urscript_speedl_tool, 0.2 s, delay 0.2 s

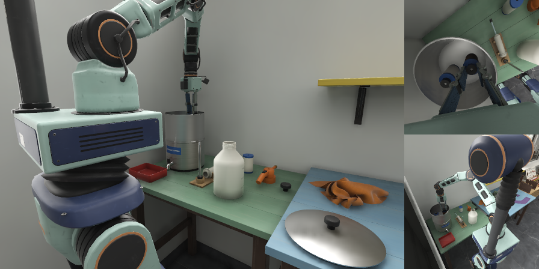R -53 120 1054, 0 100 0, 63 0 -78, 28. Base. Camera 388, 0 20 98, 100 1 0

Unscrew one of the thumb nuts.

speedl(in_tool([-0.001, 0.002, -0.006, 0.00, 0.00, -1.15]), a=5)
rq_move(255)
set_base([0.000, 0.000, 0.00])
